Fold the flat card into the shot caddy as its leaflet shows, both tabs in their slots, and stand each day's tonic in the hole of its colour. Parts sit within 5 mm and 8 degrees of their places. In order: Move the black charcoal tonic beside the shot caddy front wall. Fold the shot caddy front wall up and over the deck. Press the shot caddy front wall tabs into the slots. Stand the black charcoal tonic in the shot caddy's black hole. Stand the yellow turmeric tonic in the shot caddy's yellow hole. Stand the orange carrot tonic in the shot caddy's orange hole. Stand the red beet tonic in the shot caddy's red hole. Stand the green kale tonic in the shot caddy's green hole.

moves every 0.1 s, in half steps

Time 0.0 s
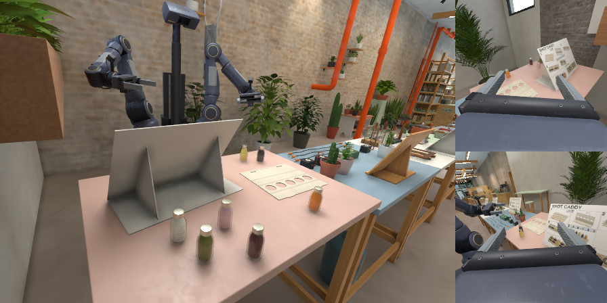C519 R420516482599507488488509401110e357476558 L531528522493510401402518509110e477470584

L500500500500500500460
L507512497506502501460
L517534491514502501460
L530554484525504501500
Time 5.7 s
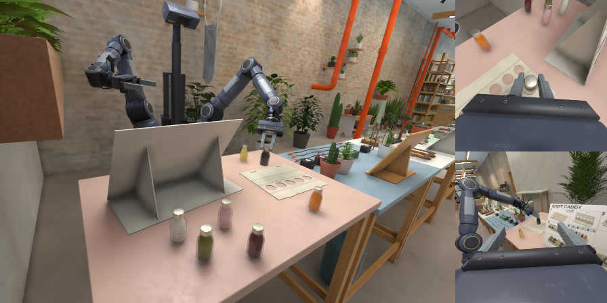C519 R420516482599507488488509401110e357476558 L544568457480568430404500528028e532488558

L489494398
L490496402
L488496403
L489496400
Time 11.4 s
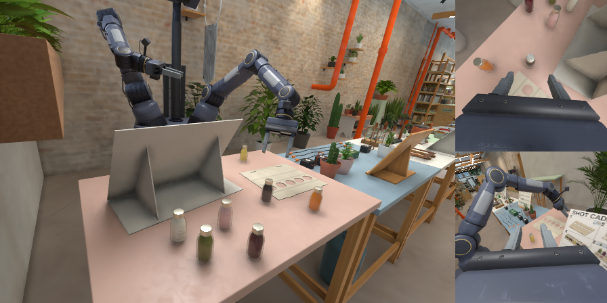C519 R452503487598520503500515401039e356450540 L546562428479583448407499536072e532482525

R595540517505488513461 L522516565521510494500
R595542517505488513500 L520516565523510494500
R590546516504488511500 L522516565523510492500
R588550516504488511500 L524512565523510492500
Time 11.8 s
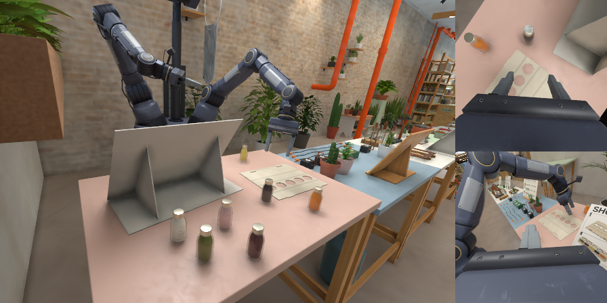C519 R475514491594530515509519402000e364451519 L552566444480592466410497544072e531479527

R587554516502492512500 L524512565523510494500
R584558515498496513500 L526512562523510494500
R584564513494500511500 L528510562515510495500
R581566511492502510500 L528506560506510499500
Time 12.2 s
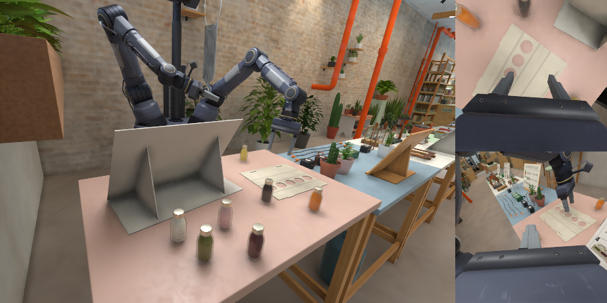C519 R494527494591538517511518402000e379455502 L558569457482596480413494550072e532478529

R577570510489504508500 L529504558494508503500
R571574511487504508500 L528502554487508507500
R567578512488504510500 L530500549485508507500
R565580510490506510500 L531498547483508507500
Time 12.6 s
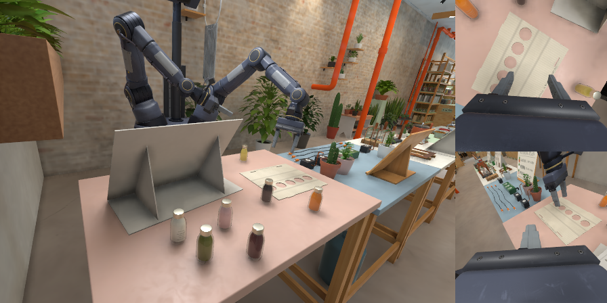C519 R510544497588545512507511401000e398462492 L565570468476593472417496555072e537477539

R565582508490506510500 L534498549483508507500
R563580509487504508500 L533496547483508507500
R563580509487504508500 L531494543483508507500
R558574505489504508500 L525494538485506507500
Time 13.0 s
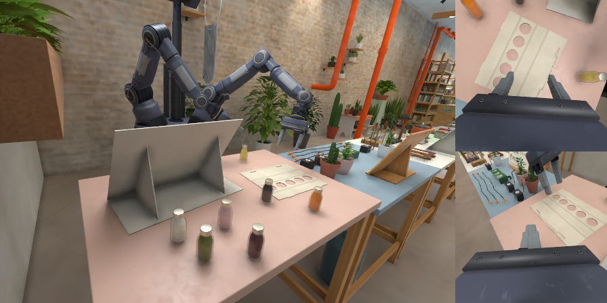C519 R524561499585552505504503400000e423468497 L573569478470587462420499560072e543478548

R543556504491504506500 L518496529489504504500
R529538503495504505500 L512496520493504503500
R513518502496502503500
hold
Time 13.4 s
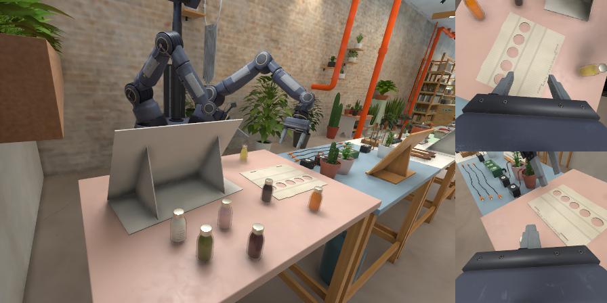C519 R530569499584555502503500400000e434473502 L575569481467585459422499562072e545479552

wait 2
L498498502
hold
R496496503
L496498503
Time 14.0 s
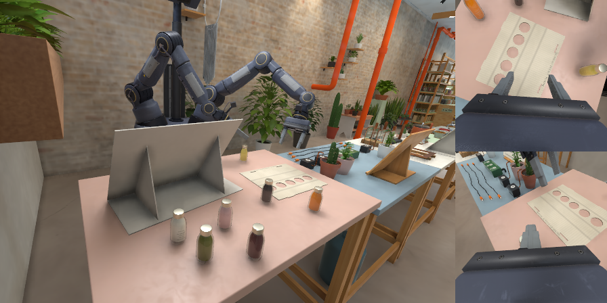C519 R530568499584555502503500400000e434473503 L575569481467585459422499562072e545479552

hold
L496498501
hold
hold
R496498501 B501504496
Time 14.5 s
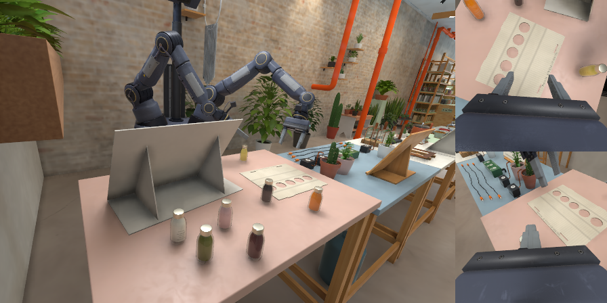C519 R529568499584555502503500400000e434472503 L575569481467585459422499562072e545479552

B502514484
B505529467
B508542453
B510551443
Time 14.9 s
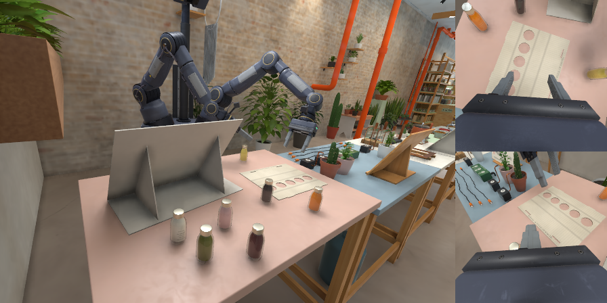C519 R535568490584555493492500400000e439473504 L578569468463585463429500570072e555479544

B511556437
B511556437
B510550443
B508541453
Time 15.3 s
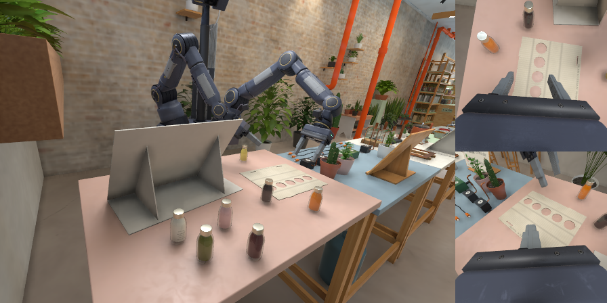C519 R542568475581555478474500403000e450472505 L581570445456585470443499582072e571479523

B505528468
B502513485
hold
hold
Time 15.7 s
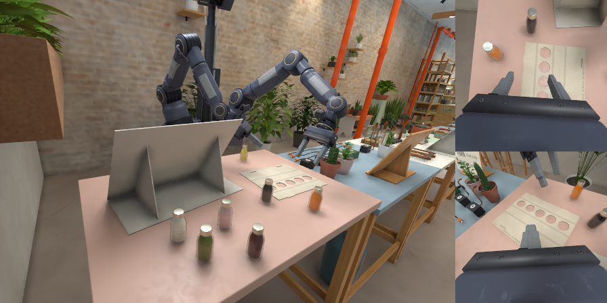C519 R543568471580555475470500405000e454472505 L580569440455585472446499584072e575478516

hold
hold
hold
hold
hold
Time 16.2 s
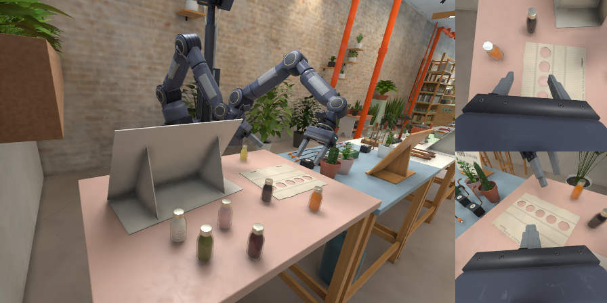C519 R543568471580555475470500405000e454472505 L580569440455585472446499584072e575479516

R498522500 L496520503
R500546498 L496542503
R499558496 L496556501
R499556496 L496556501
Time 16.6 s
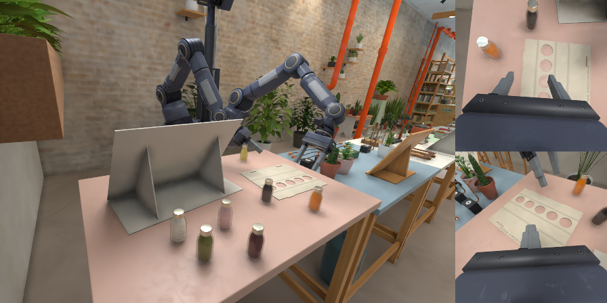C519 R543576471580555475470500405000e458478503 L580577439455585472446499584072e577482514

R497560496 L494558503
R499558496 L496554503
R499556496 L496554501
R498552498 L496552501498500498500
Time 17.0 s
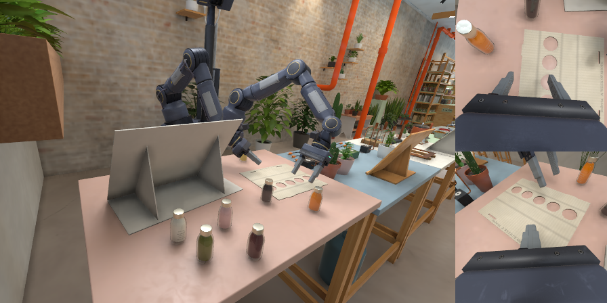C519 R543589469580555475470500405000e464487499 L579590440455585472446499584072e579489511

R498540500 L496542503
R498532500 L496530503
R498526500 L498524502
R496524503 L498522502
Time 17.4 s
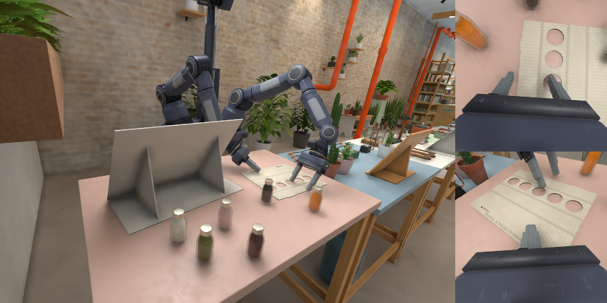C519 R543597469580555475470500405000e467494497 L579597439456585471446500584072e581494509

R496514503 L498512502
hold
L498502500
hold
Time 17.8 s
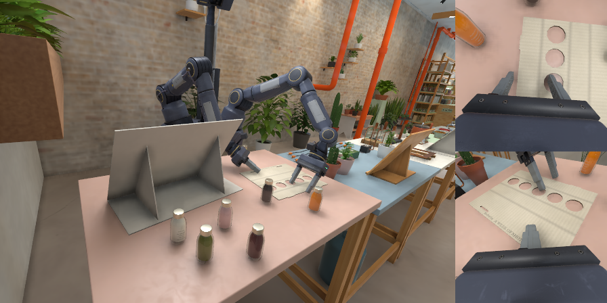C519 R543598469581553475470500405000e468495497 L579599440456585471446500584072e581495508

L498502500500500500473
hold
hold
hold
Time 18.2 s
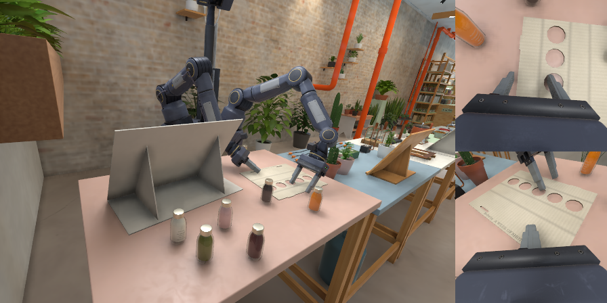C519 R543598469581553474470500405000e468495497 L579599440455585471446500584062e581496508

hold
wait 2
L498500500
L498496502498500498500
L496486503488500492500
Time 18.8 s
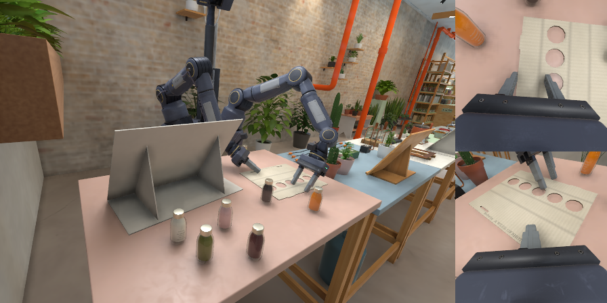C519 R543598469581553474470500405000e468495497 L579599440455585471446500584056e581495509

L496474503479500486500
L495468505474500482500
R495512505 L495468507474500482500
L495470507475500484500
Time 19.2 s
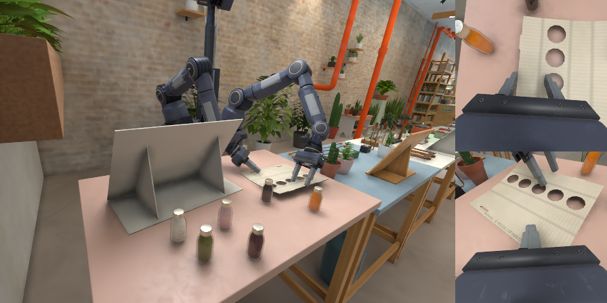C519 R543598469581553474470500405000e468495497 L579594440466583456447522582056e582487517

L493470507473500485500
L492472510473500485500
L492470512473500485500
L490468514473500485500
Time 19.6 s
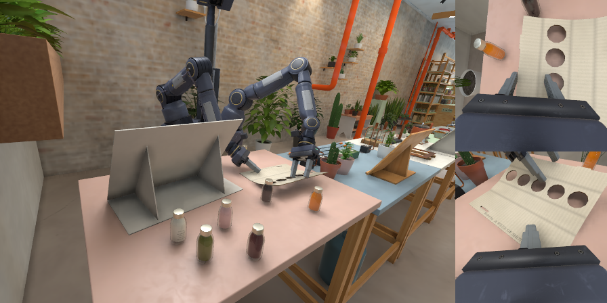C519 R544598469581553475470500405000e468495497 L578588442476576440452544575056e587485529

L487464517470502483500
L483464519471502485500
L482464524470502483500
L480464526470502483500
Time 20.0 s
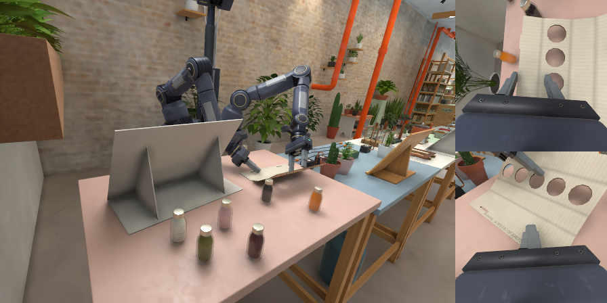C519 R544598469581553475470500405000e468495497 L575581445487564425459566563056e597493548

L480466526468502484500
L479470528468504484500
L479470528468504482500
L479474530470502481500
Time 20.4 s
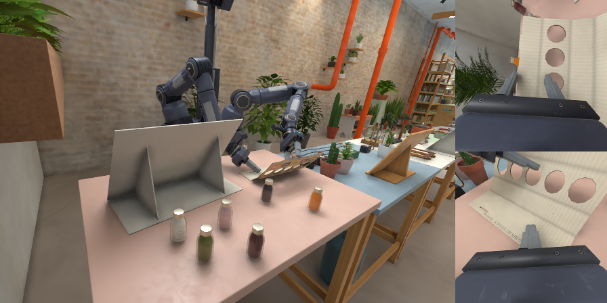C519 R544598469581553475470500405000e468495497 L572575451494547412471584546056e603514568

L477476531470502481500
L476480533468502484500
L478482533470502483500
L484486521482502489500
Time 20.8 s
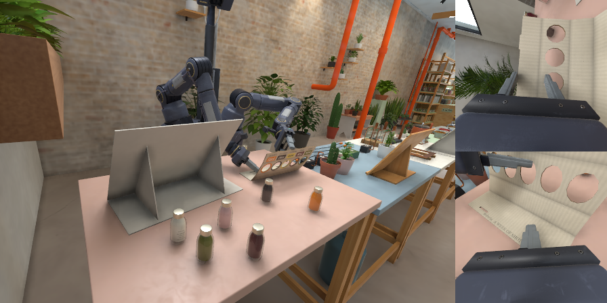C519 R544598469581553475470500405000e468495497 L568570457499527404484595527056e601537583

L491494508493500497500
hold
hold
L505508485517502513516
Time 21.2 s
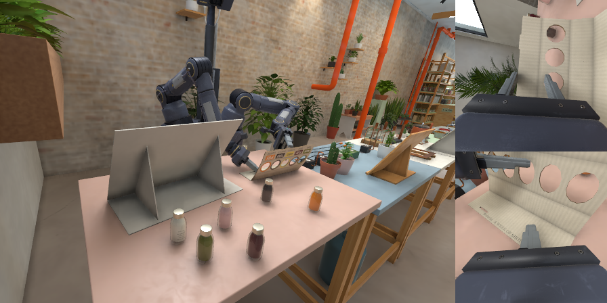C519 R544598469581553474470500405000e468495497 L567570458500525403485596524056e600539584

L514516469533502522500
L520524464540500527500
L516526466541500525500
L516528468541500525500
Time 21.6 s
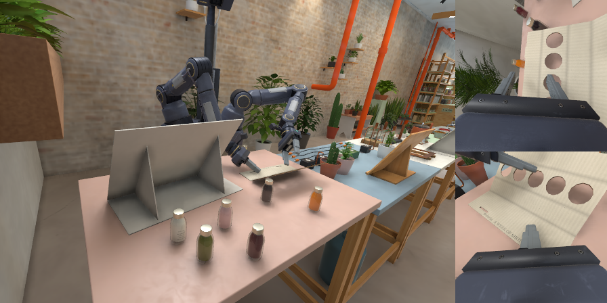C519 R544598469581553474470500405000e468495497 L571574452493546411471584546065e603510566

L519530470541500525500
L519534472541500525500
L518528474539500525500e427402373
L512508486542498527500e420420389
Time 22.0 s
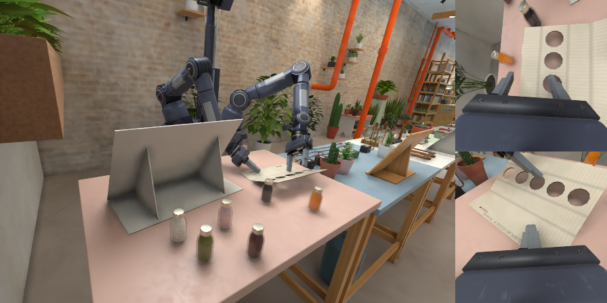C519 R543598469581553474470500405000e468495497 L575582444480570431455556570072e591486540

L506492497546500528500e421440405
L506492497548500528500e442476417
L507506493548500528500
L508520488550500527500
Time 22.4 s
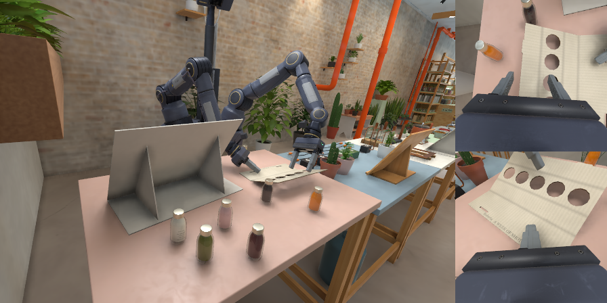C519 R543598469581553474470500405000e468495497 L577581442463583457447519583072e579479522

L508526486550500529500
L508528486546500528500
L506530491544500526500
L500528498539500523500
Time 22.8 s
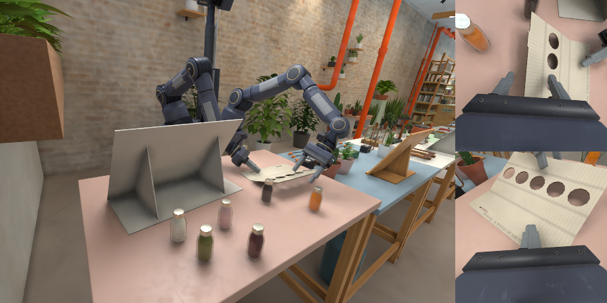C519 R543598469581553474470500405000e468495497 L579588439445583487447478582072e579497505

L493522505532500520500
L489502518521500514500
L483480528509500506500
L481452530503500504500
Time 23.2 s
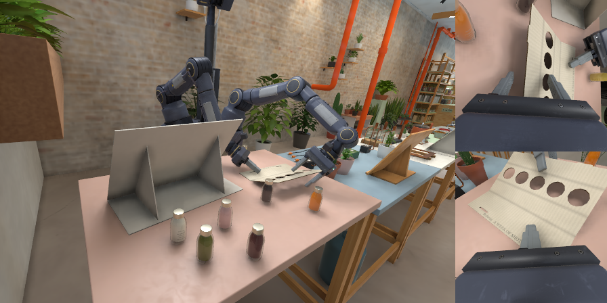C519 R544598469581553474470500405000e468495497 L577589442437577501451458576072e579505500

L481430528
L478420533
L473420542500500498500
L467428553495500497500
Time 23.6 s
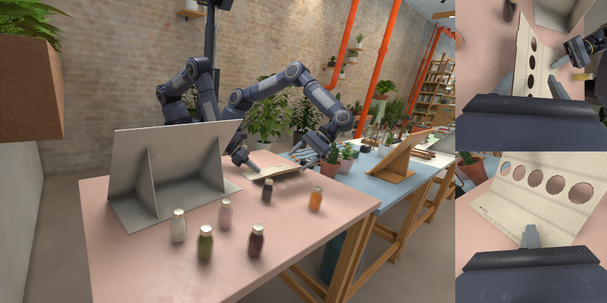C519 R544598469581553474470500405000e468495497 L573575448436577501451458576072e576489508

L462438558488502492500
L465470553470502481500
L472500544458500473500
L478506535465500478500
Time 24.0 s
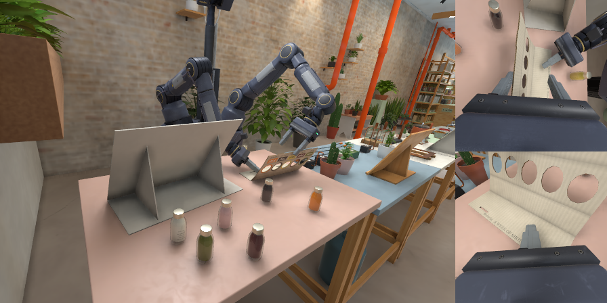C519 R543598469581553475470500405000e468495497 L566566459445582488448476582073e570469525

L484502525477500486500
L492502514
hold
hold
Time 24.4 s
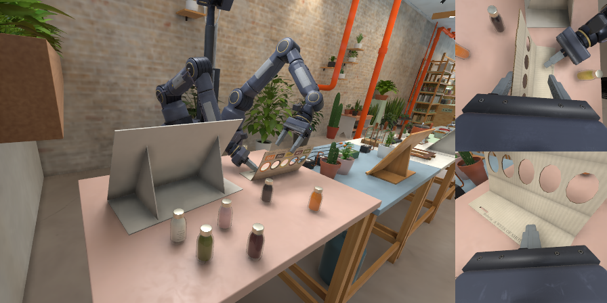C519 R543598469581553475470500405000e468495497 L564567463452585476446494584073e568465531

L490500514493500493460
L484498525484500489460
L481498530479500488460
L481500530477500488500
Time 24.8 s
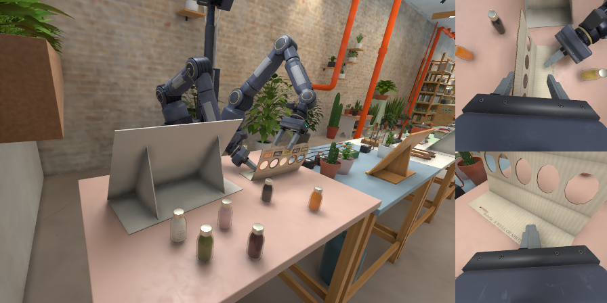C519 R543598469581553475470500405000e468495497 L562566466459585466446507584061e565461537

L479504530479500488460
L481504528479500488460
L483504528479502488467
L483504528479500486500
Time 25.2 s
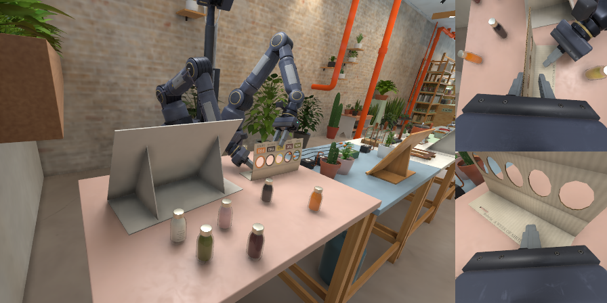C519 R544598469581553475470500405000e468495497 L559567471466582455447523582031e562457545

L483506528479500486500
L482508526479500488500
L489506516488500492500
hold
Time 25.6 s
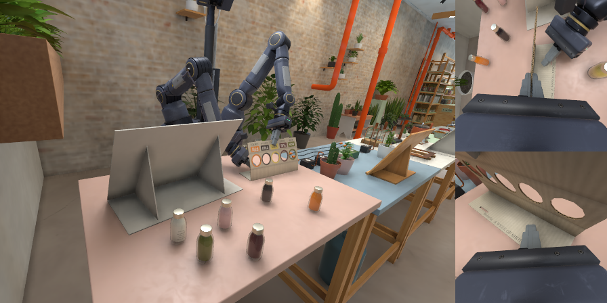C519 R543598469581553474470500405000e468495497 L555568477474577442451541577002e561456550

hold
L498500498489500494500e516506511
L498500498477500488500
L498502500473500485500
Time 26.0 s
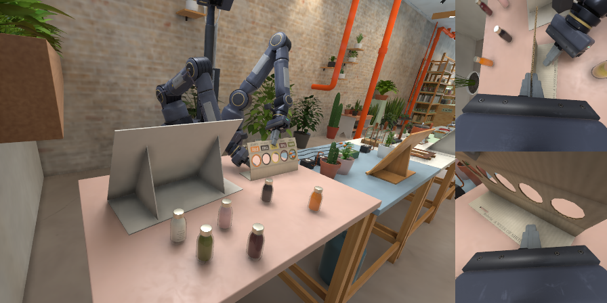C519 R544598469581553475470500405000e468495497 L555568477478574437453548574002e563456552

L498502498473502485500
L499500496470502483500
L501500494468500482500
L502502491466500480500
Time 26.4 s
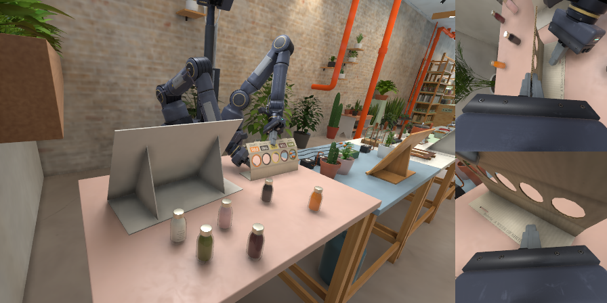C519 R543598469581553474470500405000e468495497 L555569477485565425459565564002e568459551

L502502491464500480500
L502502491464500480500
L502504491466502480500
L502504491470500483500
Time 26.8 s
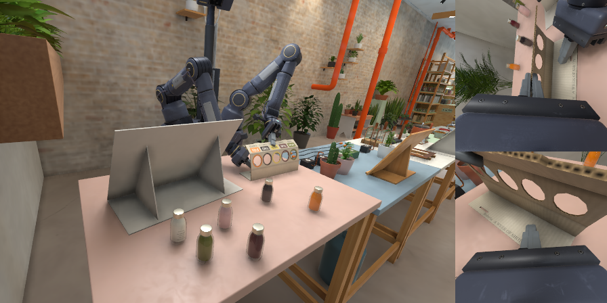C519 R543598469581553474470500405000e468495497 L555570477494545411472585545002e580470546

L502504491480500490500
L502506491489500494500
L504510489491500496500
L506518489489500494500
